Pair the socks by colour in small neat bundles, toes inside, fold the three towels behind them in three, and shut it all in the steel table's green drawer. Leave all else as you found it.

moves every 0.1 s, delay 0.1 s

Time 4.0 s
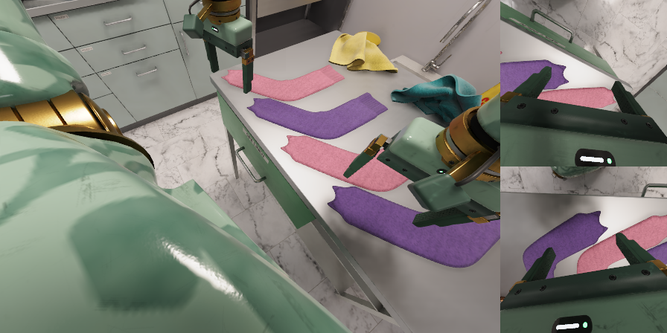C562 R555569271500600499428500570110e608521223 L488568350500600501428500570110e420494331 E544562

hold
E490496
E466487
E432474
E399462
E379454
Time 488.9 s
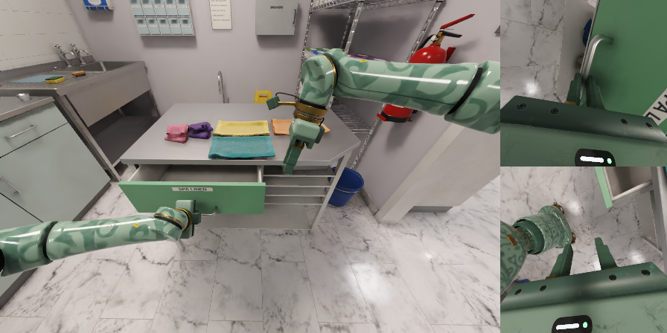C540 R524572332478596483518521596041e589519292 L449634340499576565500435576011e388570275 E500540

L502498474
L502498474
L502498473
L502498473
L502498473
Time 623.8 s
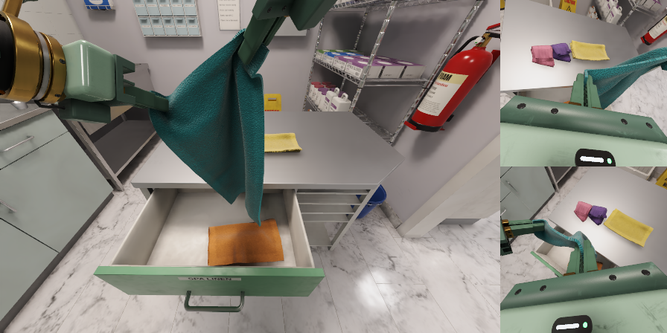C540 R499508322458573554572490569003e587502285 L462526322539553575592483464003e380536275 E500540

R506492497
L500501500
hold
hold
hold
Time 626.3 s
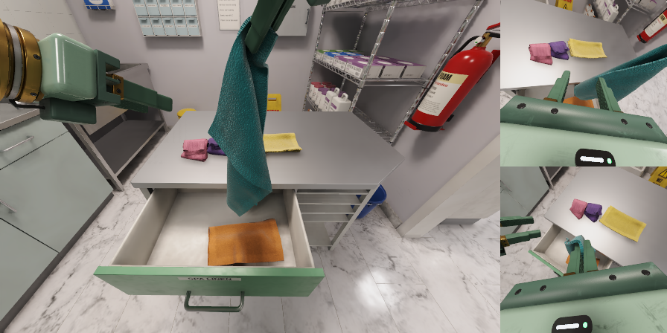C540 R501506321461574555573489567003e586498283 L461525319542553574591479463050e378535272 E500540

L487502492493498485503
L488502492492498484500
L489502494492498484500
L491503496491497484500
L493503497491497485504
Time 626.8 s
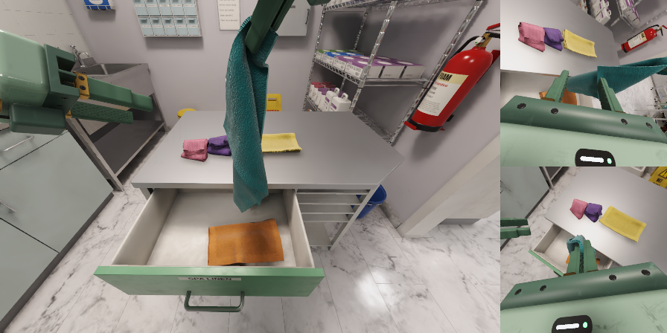C540 R501506321461574555573489567003e586498283 L455526316554549569582451471053e370541261 E500540

L495504498490497486500
L495504499489496487500
L496504499488496487500
L496504499488496487500
L497504499488496487500
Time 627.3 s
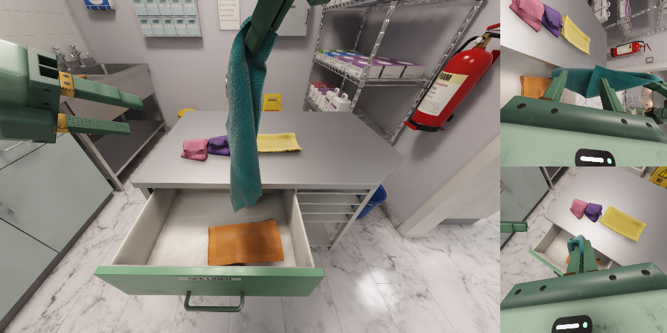C540 R501506321461574555573489567003e586498283 L452528315562547563568427488057e366543252 E500540

L497504499488495487503
L497504499488495487500
L497504499489496487500
L498504499489496487500
L498504500488496487503
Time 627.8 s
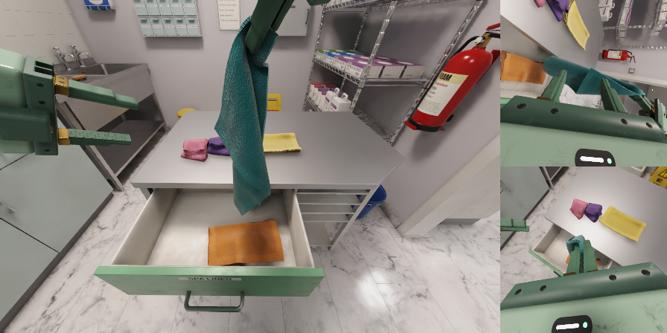C540 R501506321461574555573489567003e586498283 L450531315568545558548413510060e364543246 E500540

L499504500488496487500
L499504500488496487500
L499504499488496487500
L499504500488495487500
L500504500488495488500
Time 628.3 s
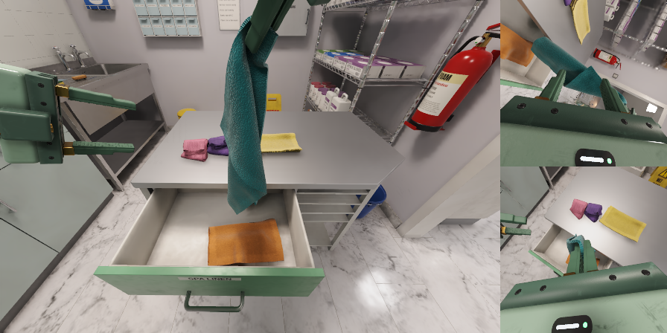C540 R501506321461574555573489567003e586498283 L450533315574540554525409533063e363543241 E500540

L501504500488496488503
L501504499487496489500
L501505499486496490500
L502506500485496490500
L503505500485496490500
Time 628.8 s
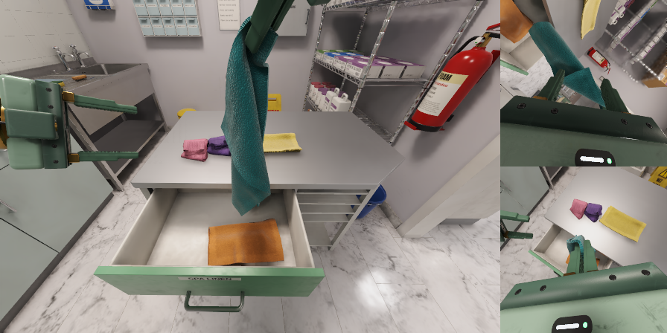C540 R501506321461574555573489567003e586498283 L450536316578537551504417555066e362543238 E500540

L504505500486496490500
L504505499486496490500
L504505499486496490500
L505505500486496490503
L506505501486496489500
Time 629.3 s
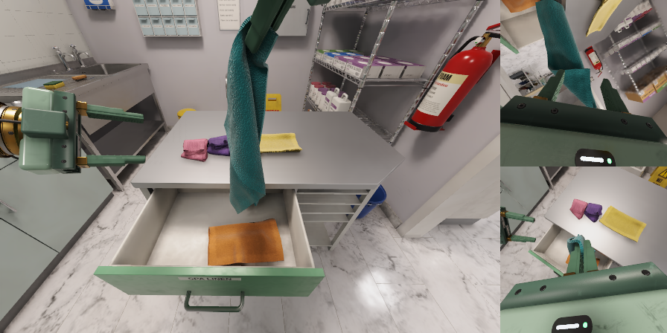C540 R501506321461574555573489567003e586498283 L452539316581536547485435575066e362544239 E500540

L506505500486496490500
L506505500485496490500
L506505500486496490500
L507505500486496490500
L508505500486496490500
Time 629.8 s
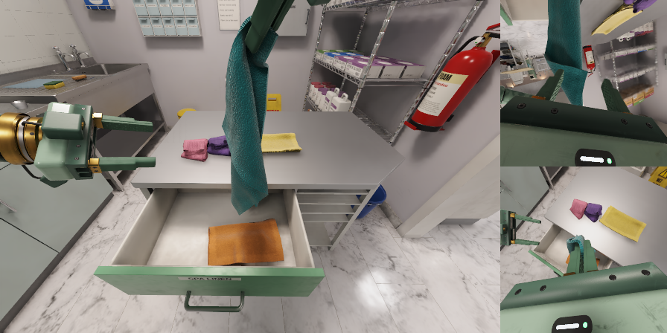C540 R501506321461574555573489567003e586498283 L455542316584532544469461587069e363546241 E500540

L509505501486496490500
L508505501486496490500
L508505500487497490500
L508504500488497491500
L507503500490497493500
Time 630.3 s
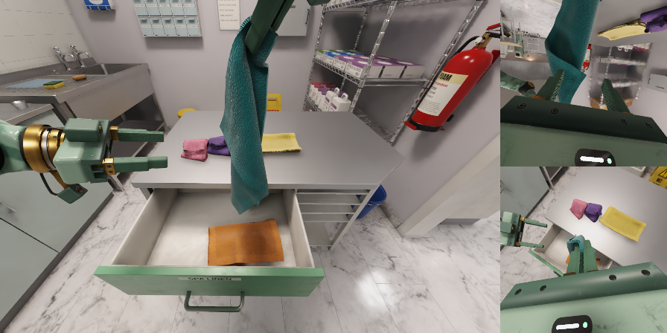C540 R501506321461574555573489567003e586498283 L459545317587527542459490591069e363548243 E500540

L505502500493498495500
hold
hold
L500499500500500500500
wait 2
L500500499
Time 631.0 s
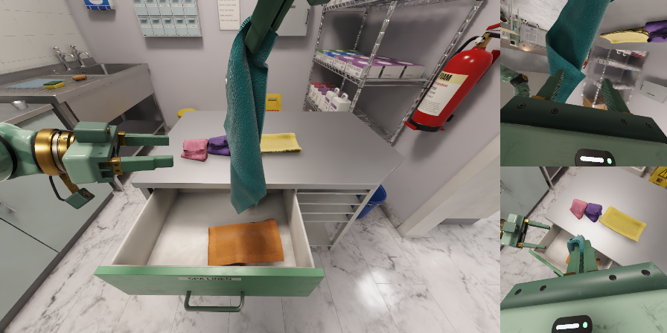C540 R501506321461574555573489567003e586498283 L461545317587526542457501590069e364549244 E500540

hold
hold
hold
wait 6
R500499500500497500500 L501498499500501500500
R500499501500494500500 L501497499500502500500
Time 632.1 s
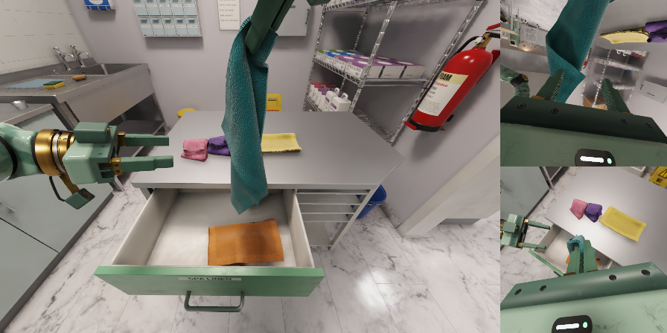C540 R501506321461574555573489567003e586498283 L461546317587526542457500590069e364549244 E500540

R500500502500491500500 L501496500500503500500
R499500503501489500500 L502496500500504500500
R499500503501487500500 L502496500500504500500
R499499502500487500500 L502496499500504499500e501499504
R499499502500487500500 L502495499500504499500e501499504
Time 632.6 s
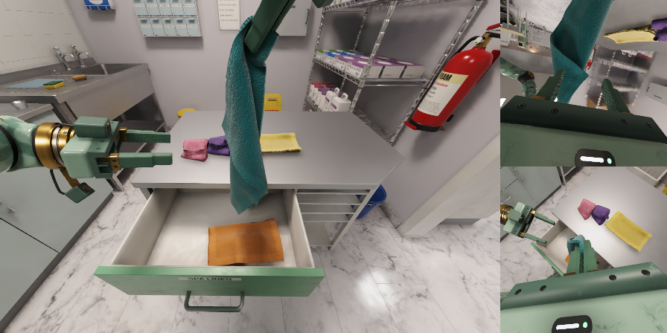C540 R501506323452574547559488580003e588502284 L462544317590526536462501593069e365550247 E500540

R499499502500487500500 L502495500500504500500
R500500503500487500500 L502496500500504500500
R500500503500487500500 L502496499501504499500
R500500502500487500500 L502496499501504499500
R499499501500487500500 L502496499500504500500
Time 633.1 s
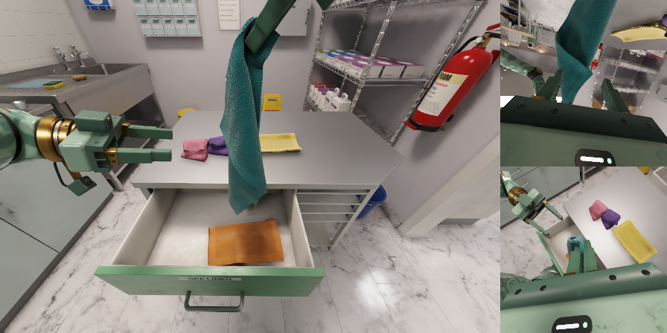C540 R500506325442574534539488591003e589506286 L463542317592524530469501595069e366551250 E500540

R500499502500488500500 L501495500500504500500
R500500502500488500500 L501495500500504500500
R500500502500487500500 L502496499500504500500
R500499502500487500500 L502496499500504499500
R500499502500487500500 L502495499500504499500
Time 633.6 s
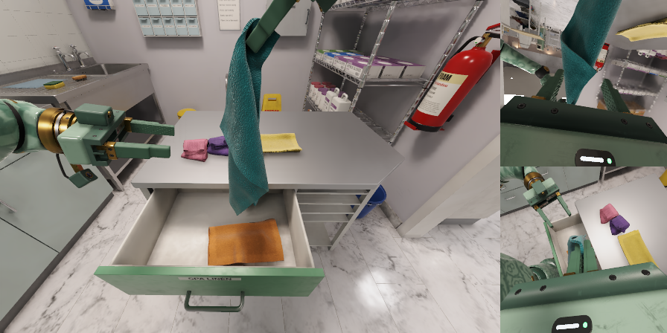C540 R500506326436574520517489598003e587508288 L464540317594524523476501597069e367552253 E500540

R500500501500487500500 L501495499500504500500
R501500501500487500500 L501495499501504500500
R501500502500488500500 L502496499501504500500
R500500502500488500500 L502496500500504500500
R500500502500487500500 L502495500500504499500
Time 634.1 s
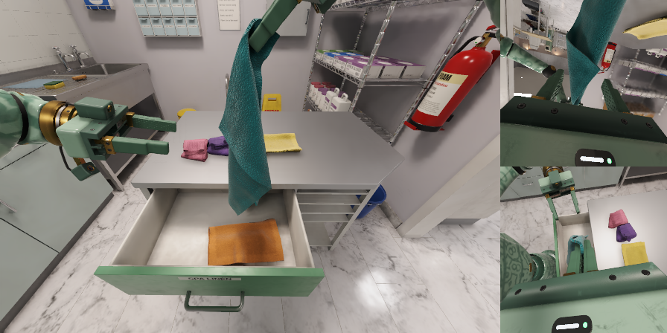C540 R500506327433574505495489599003e584509290 L464538317596524516483500599069e369554257 E500540

R501499502501487500500 L502495499500504499500
R501499501501487500500 L501496499500504500500
R501499501500488500500 L501496499500504500500
R501500501500490500500 L501496500500503500500
R501500501500492500500 L501497499500502499500
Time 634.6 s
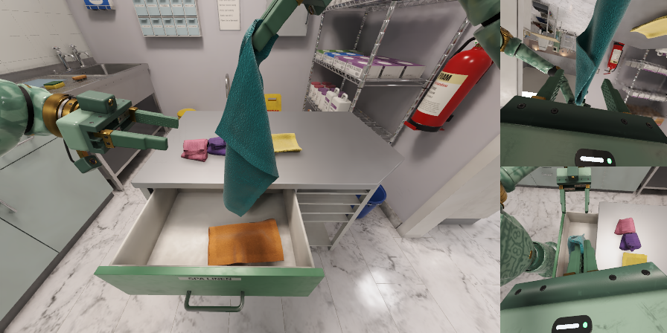C540 R501506329434574490473489596003e579508291 L465536317597523509491500600069e371554261 E500540

R501499500500493500500 L501497499500502499500
hold
hold
hold
hold
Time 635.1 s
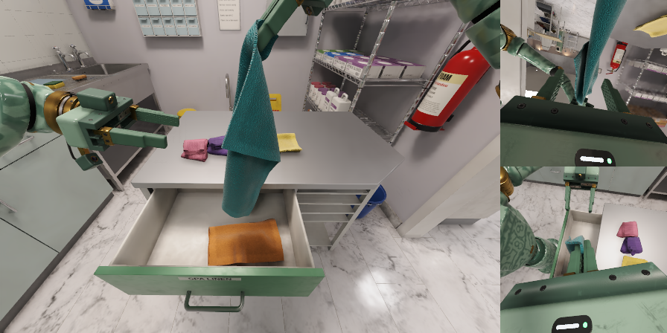C540 R501506329435574485466489593003e575506291 L465535317597522507493501600069e372555262 E500540

hold
hold
hold
hold
hold
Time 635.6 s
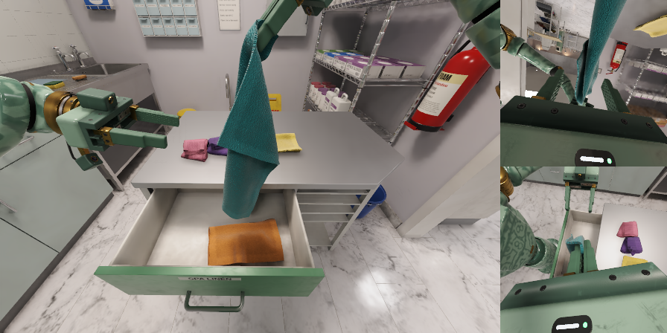C540 R501506329435574485466489593003e575506291 L465535317597522507493501600069e372555262 E500540

hold
hold
hold
hold
hold
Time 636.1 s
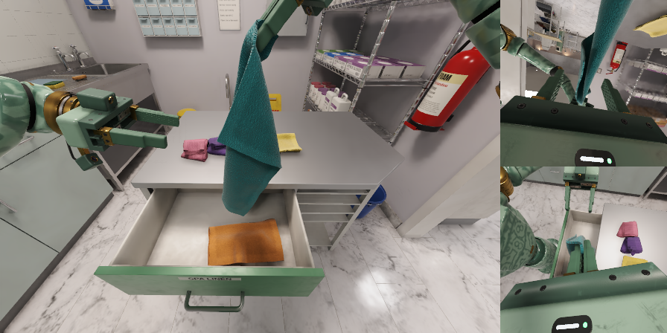C540 R501506329435574485466489593003e575506291 L465535317597522507493501600069e372555262 E500540

hold
hold
hold
hold
hold
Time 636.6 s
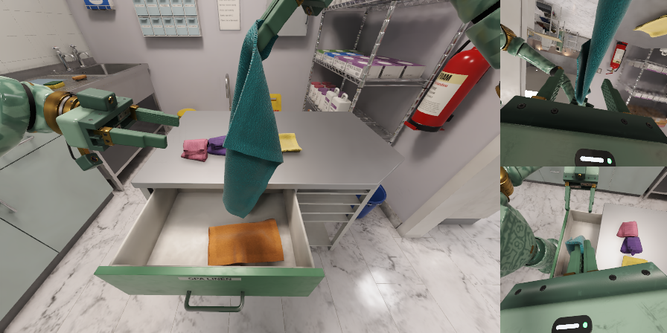C540 R501506329435574485466489593003e575506291 L465535317597522507493501600069e372555262 E500540

hold
hold
hold
hold
hold
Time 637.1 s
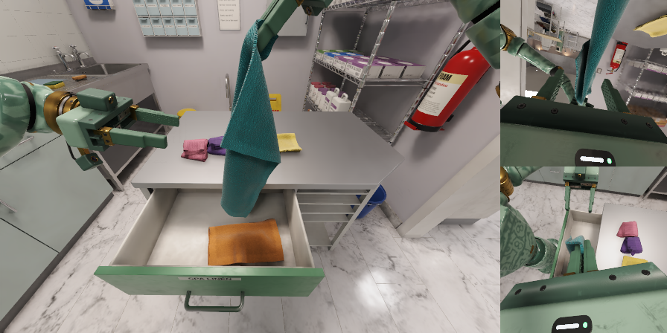C540 R501506329435574485466489593003e575506291 L465535317597522507493501600069e372555262 E500540

hold
hold
hold
hold
hold
hold
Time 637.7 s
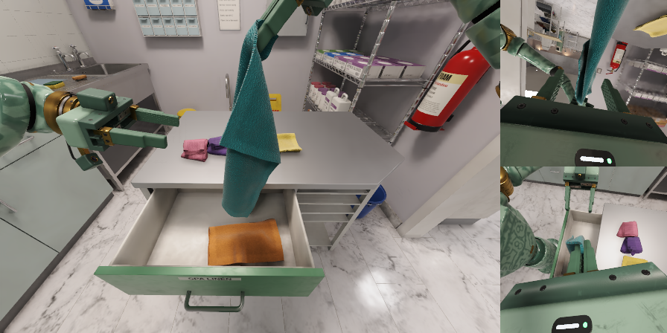C540 R501506329435574485466489593003e575506291 L465535317597522507493501600069e372555262 E500540

hold
hold
hold
hold
hold
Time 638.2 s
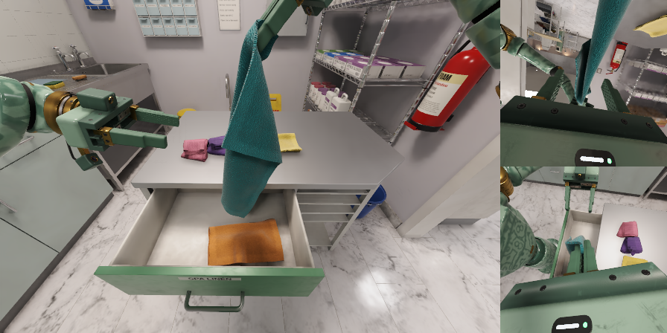C540 R501506329435574485466489593003e575506291 L465535317597522507493501600069e372555262 E500540

hold
hold
hold
hold
hold
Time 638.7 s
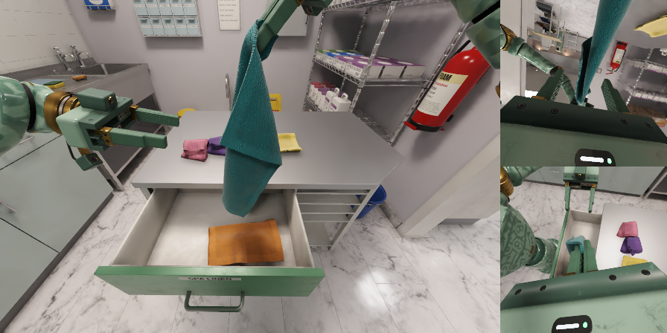C540 R501506329435574485466489593003e575506291 L465535317597522507493501600069e372555262 E500540

hold
hold
hold
hold
hold
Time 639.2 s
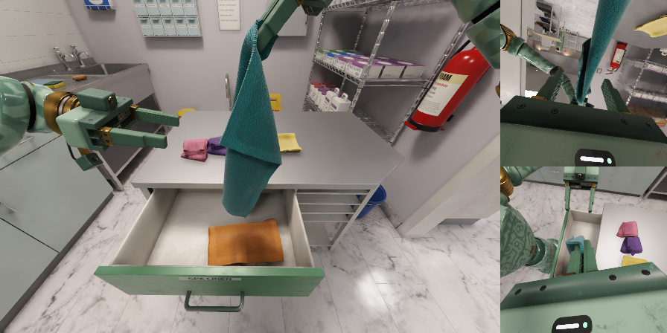C540 R501506329435574485466489593003e575506291 L465535317597522507493501600069e372555262 E500540

hold
hold
hold
hold
hold
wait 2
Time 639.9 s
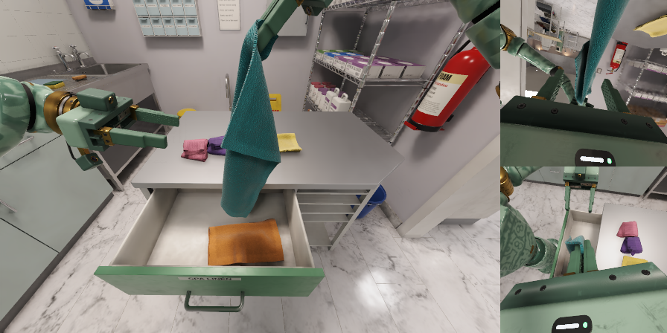C540 R501506329435574485466489593003e575506291 L465535317597522507493501600069e372555262 E500540

hold
hold
hold
hold
hold
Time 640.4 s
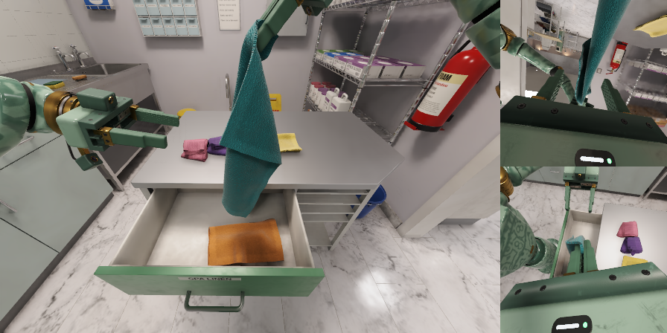C540 R501506329435574485466489593003e575506291 L465535317597522507493501600069e372555262 E500540

hold
hold
hold
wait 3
L506499497500500500495
L513499494500499500492
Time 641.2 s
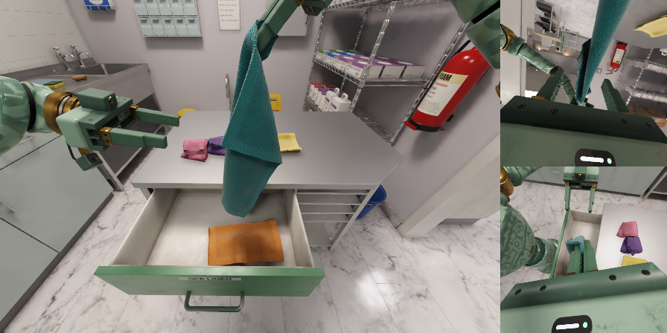C540 R501506329435574485466489593003e575506291 L465535317597522507493501600069e372555262 E500540

L519500491501499500492
R500499499 L523500490501499500492
L524500492500498499492
L525500494500498499492
L525500496501499499492
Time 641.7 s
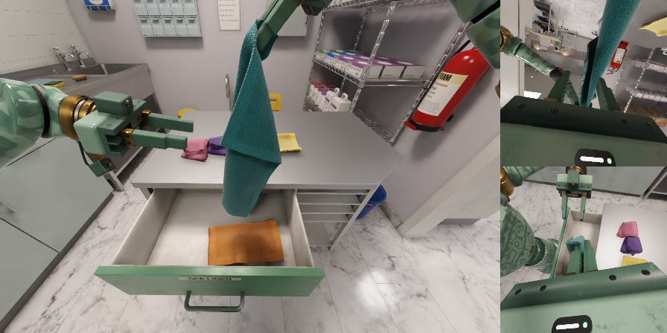C540 R501506329435574485466489593003e575506291 L475535314597522509491500600048e374555265 E500540

L525500498501500500493
L525502500e510497515
L525504500e510497515
L523505500
L520505501
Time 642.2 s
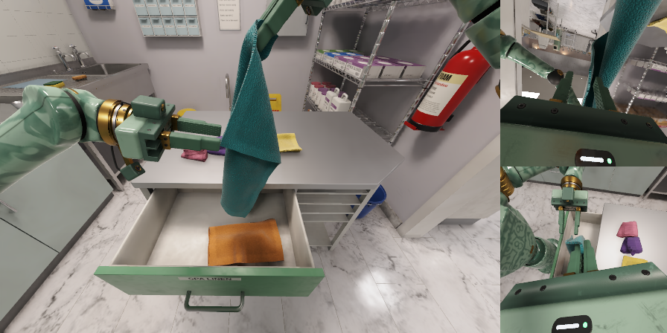C540 R501506329435574485466489593003e575506291 L488536313597521510490499600038e379555272 E500540

L516503501
L512502501500499500497
L507502500
L502501500500500500500
hold
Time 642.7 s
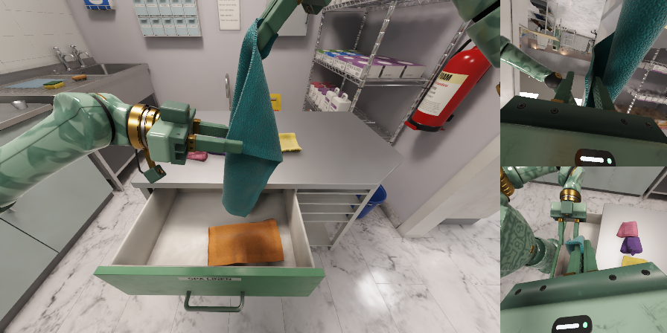C540 R501506329435574485466489593003e575506291 L496538314597521510490500599035e384555277 E500540

L500499499
hold
L500499499
hold
hold
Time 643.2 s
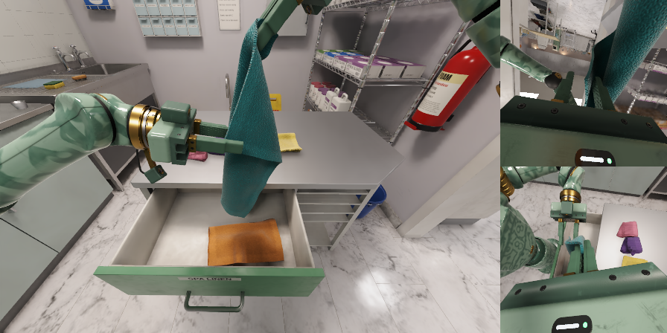C540 R501506329435574485466489593003e575506291 L496538314597521510490500599035e384555277 E500540

hold
hold
hold
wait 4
L500499501500500500492
L500499502
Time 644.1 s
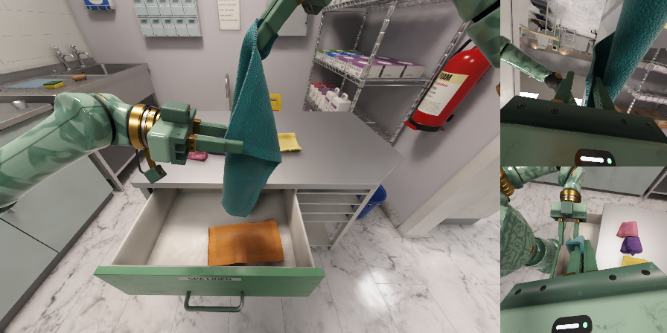C540 R501506329435574485466489593003e575506291 L496538314597521510490500599035e384555277 E500540

L500500501500500500492
L500500500
L500499499500500500492
L500499499
L500499499500500500495
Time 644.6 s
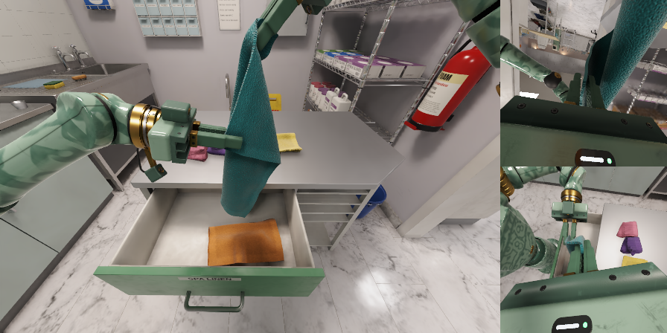C540 R501506329435574485466489593003e575506291 L496538314597521510490500599012e384555277 E500540

hold
L500500500500500500497
hold
hold
L500499499
